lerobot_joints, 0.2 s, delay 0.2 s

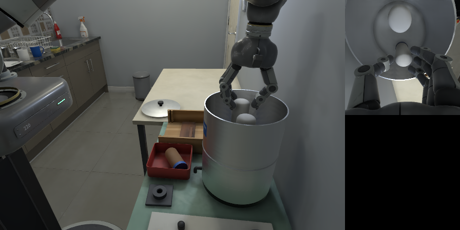R joints -45 50 -44 78 12 83 162, 657 208 279, -7 1 -100, -99 16 7, 52, tips 0 -35 176, 30 28 177, 0 40 179, -30 27 177. Torso joints 836. Base. Camera 537 -371 547, -14 86 -49, 99 13 -4
{"j1.pos": -44.7, "j2.pos": 50.2, "j3.pos": -43.7, "j4.pos": 78.0, "j5.pos": 12.3, "j6.pos": 82.7, "j7.pos": 162.0, "grip.pos": 34, "thumb_x.pos": 0.0, "thumb_y.pos": -34.9, "thumb_z.pos": 175.9, "index_x.pos": 30.3, "index_y.pos": 27.6, "index_z.pos": 176.7, "middle_x.pos": 0.0, "middle_y.pos": 40.3, "middle_z.pos": 178.7, "ring_x.pos": -30.3, "ring_y.pos": 27.2, "ring_z.pos": 176.6, "t1.pos": 836.3, "forward.pos": 0.0, "left.pos": 0.0, "turn_left.pos": 0.0}

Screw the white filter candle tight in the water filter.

{"j1.pos": -44.4, "j2.pos": 48.6, "j3.pos": -42.9, "j4.pos": 77.8, "j5.pos": 9.8, "j6.pos": 83.7, "j7.pos": 157.3, "grip.pos": 34, "thumb_x.pos": 0.0, "thumb_y.pos": -38.9, "thumb_z.pos": 175.9, "index_x.pos": 30.3, "index_y.pos": 36.7, "index_z.pos": 178.4, "middle_x.pos": 0.0, "middle_y.pos": 36.5, "middle_z.pos": 178.5, "ring_x.pos": -30.3, "ring_y.pos": 36.2, "ring_z.pos": 177.6, "t1.pos": 836.4, "forward.pos": -0.1, "left.pos": 0.0, "turn_left.pos": 0.0}
